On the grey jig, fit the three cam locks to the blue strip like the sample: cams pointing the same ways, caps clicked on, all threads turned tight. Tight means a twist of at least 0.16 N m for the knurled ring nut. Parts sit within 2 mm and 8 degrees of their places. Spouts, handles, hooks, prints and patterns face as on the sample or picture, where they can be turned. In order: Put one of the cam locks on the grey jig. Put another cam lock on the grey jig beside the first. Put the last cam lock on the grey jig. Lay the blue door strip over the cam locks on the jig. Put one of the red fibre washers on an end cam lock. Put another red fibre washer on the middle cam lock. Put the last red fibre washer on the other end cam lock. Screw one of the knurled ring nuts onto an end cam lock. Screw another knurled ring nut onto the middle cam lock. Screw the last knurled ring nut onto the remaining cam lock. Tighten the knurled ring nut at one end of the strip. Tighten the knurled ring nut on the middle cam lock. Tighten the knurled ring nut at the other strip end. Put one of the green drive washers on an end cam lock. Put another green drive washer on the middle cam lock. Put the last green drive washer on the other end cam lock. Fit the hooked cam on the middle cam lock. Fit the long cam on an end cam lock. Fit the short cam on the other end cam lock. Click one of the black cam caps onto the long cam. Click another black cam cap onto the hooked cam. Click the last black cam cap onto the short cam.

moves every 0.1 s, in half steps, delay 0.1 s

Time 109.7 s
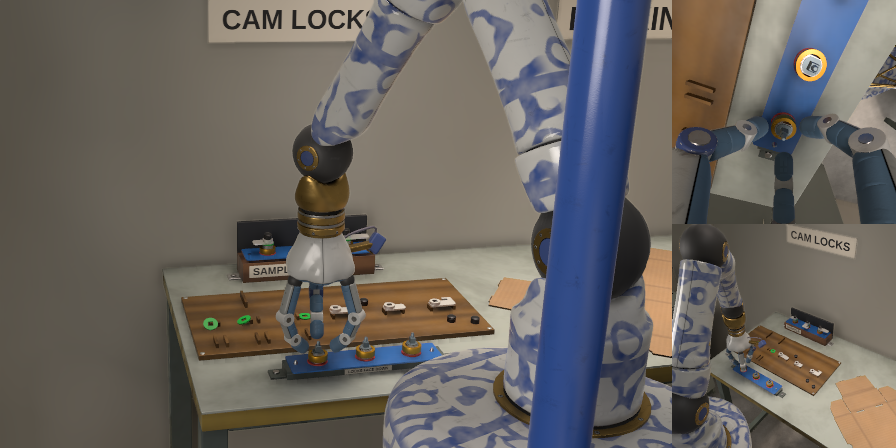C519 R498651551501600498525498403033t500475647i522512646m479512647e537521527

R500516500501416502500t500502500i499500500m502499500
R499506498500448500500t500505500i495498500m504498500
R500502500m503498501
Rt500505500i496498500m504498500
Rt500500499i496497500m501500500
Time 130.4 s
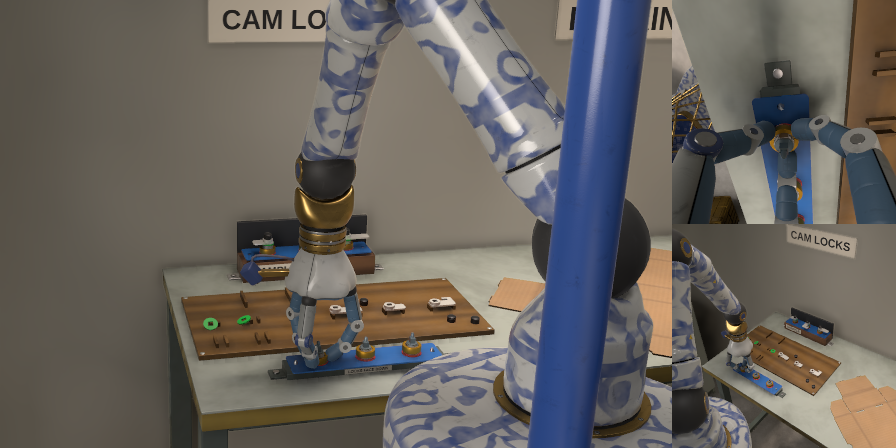C519 R498655552499600499547501588020t500483645i517506645m487513644e516523510

R502500499497562499500
R500500500497564499500i475494486m517481487
R499500498499564498500
R501500497499564498500i475496487m516480488
R501500497500564500500
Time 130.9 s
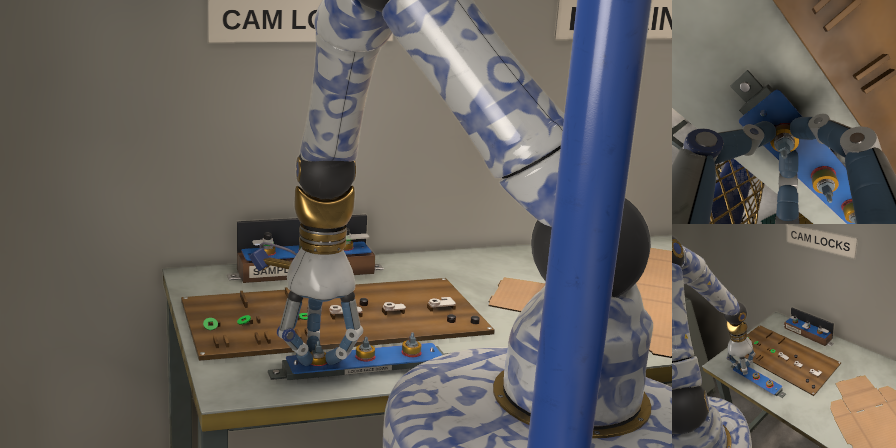C519 R498655552500600499590501543019t500483645i517505644m487513644e512525506

R501500497500556500500m515479487
R500500500500490500500i474498487m514478487
hold
hold
hold
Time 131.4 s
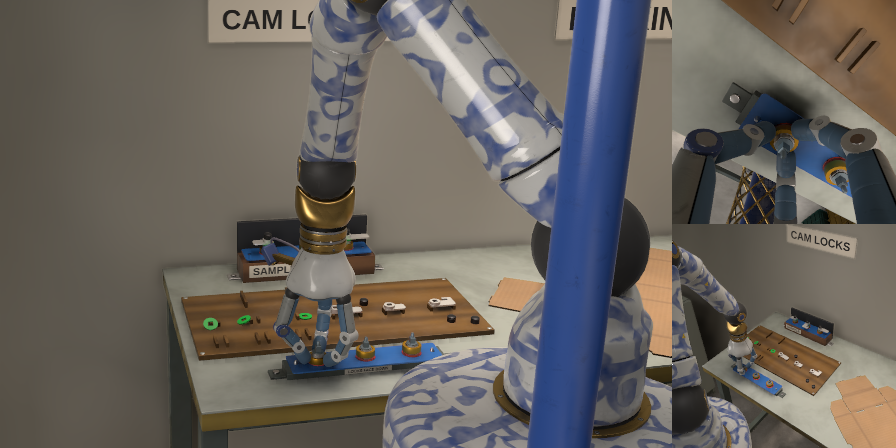C519 R498655552499600499593501536019t500483645i515509644m485510645e512525506

hold
R501500497500514500500t501518490i473491483m521478482
R501500497500530500500t501524486i467487476m527475475
R499500498497536499500t501525485i466486475m528475474
R499500498497534499500
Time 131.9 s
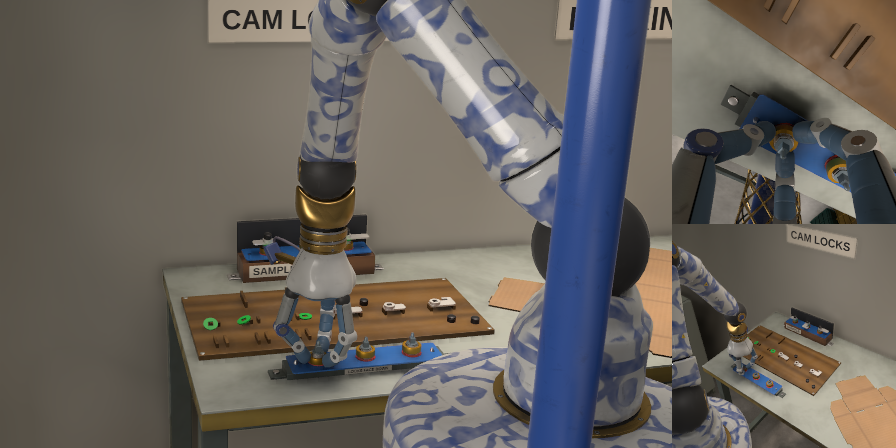C519 R498655552499600499597501524019t500483645i515509644m485510645e511526505

R499500498500532500500
R501500497500532500500
R501500497499528498500m528474474
R499500498499524498500
R499500498500518500500
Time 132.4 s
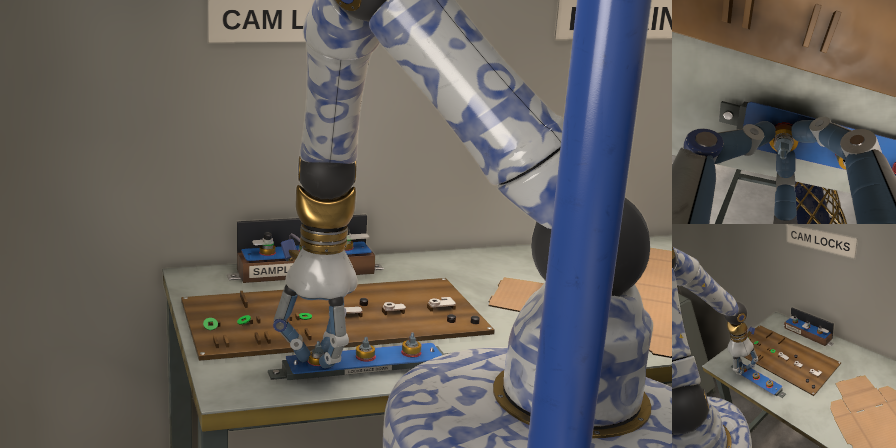C519 R498655552500600499600500497018t500483645i515508644m486510645e509527503

R499500498500512500500i465488474
R499500498500508500500
R499500498500508500500m527473473
R499500498498508501500
R499500498497508499500
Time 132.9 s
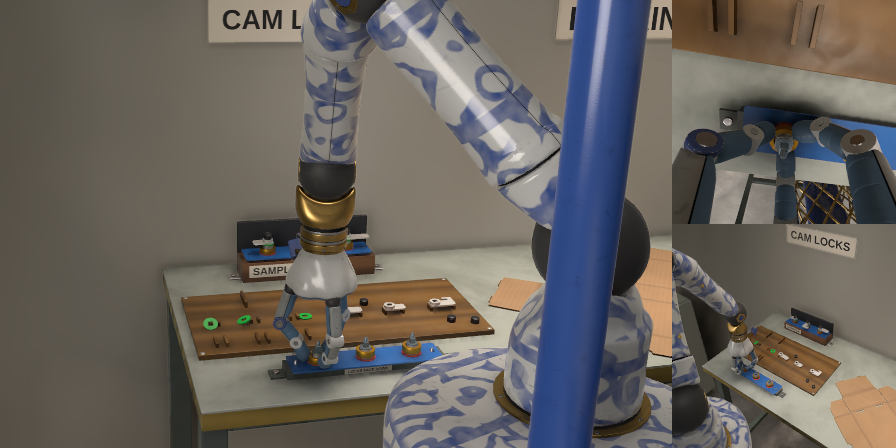C519 R498655552499600499599501488018t500483645i515508644m486510645e509527502

R499500498499512498500
R499500498500516500500
R499500498500514500500i465489474m526472473
R499500498500510500500
R499500498500508500500
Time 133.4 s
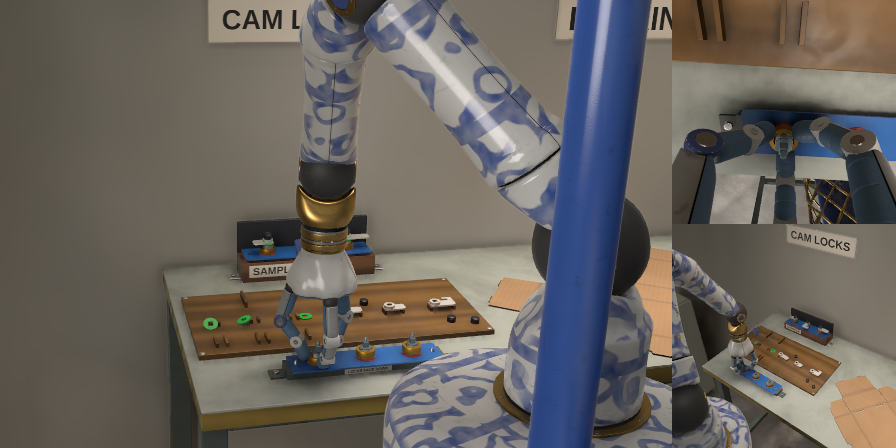C519 R498655552499600499598501478018t500483645i515508644m486510645e508527502

R499500498500508500500
R499500498499508498500
R499500498499508498500
R498500496500508500500
R498500496500506500500
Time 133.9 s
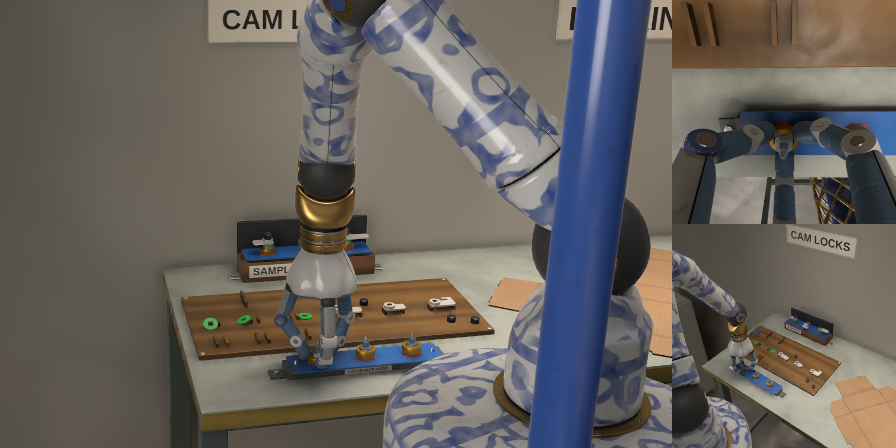C519 R498655552499600499596501471018t500483645i514509644m485509645e507528501

R499500498498506501500
R499500498497508499500
R498500496499508498500
R498500496500508500500
R498500496500512500500
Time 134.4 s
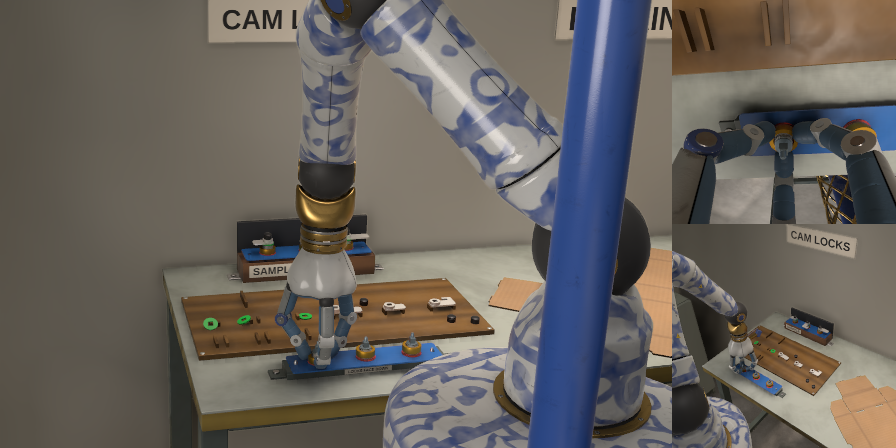C519 R498655552499600499594500466018t500483645i514509644m485509645e507528501

R498500496500516500500
hold
hold
R500500500500500500500
hold
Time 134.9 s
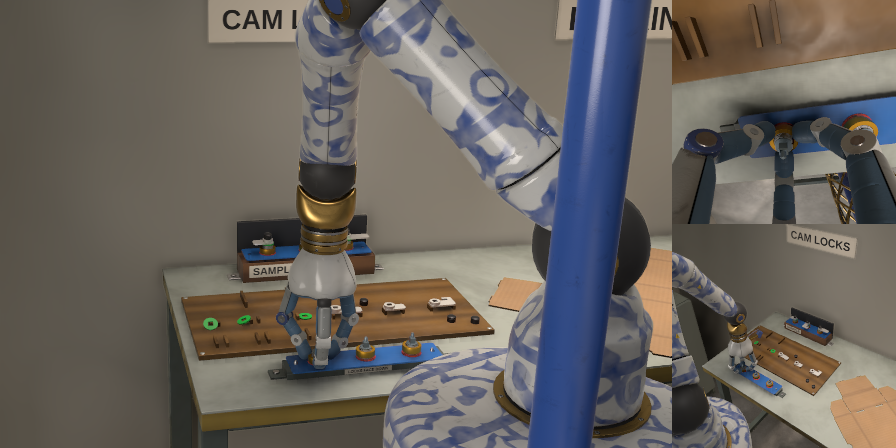C519 R498655552499600500592501460018t500483645i515508644m485509645e507528500

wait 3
Rt501518490i474491484m521479482
Rt500506498i492497497m506493497
R499496498500490500500t500499500i500501500m499500500
R499484498501448497500t500499500i501501500m499500500
R500472500503404497500t500498499i500501499m498500499
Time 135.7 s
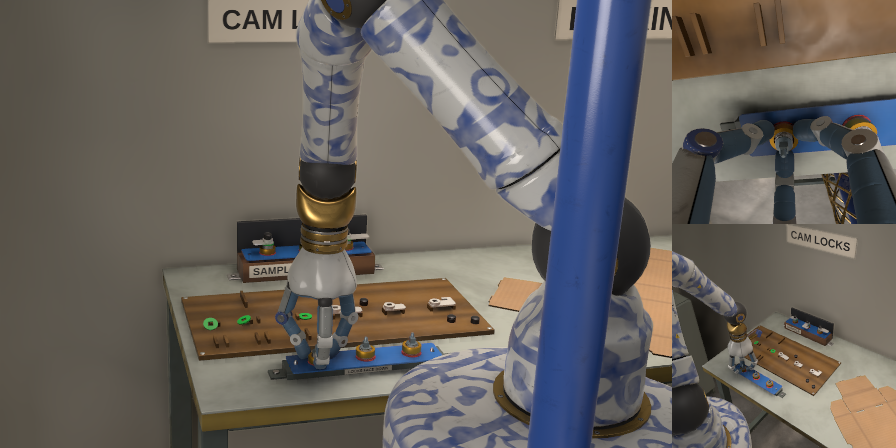C519 R498654552500600500597500475023t500481645i517510645m483510645e508527500

R500462500502384499500i500500499
R501462502500382500500t500497501i503502501m497502501
R503472503500380500500t500497502i504502502m496502502
R507484501500380500500t500496502i504502502
R512492502500382500500i503502501m497502501
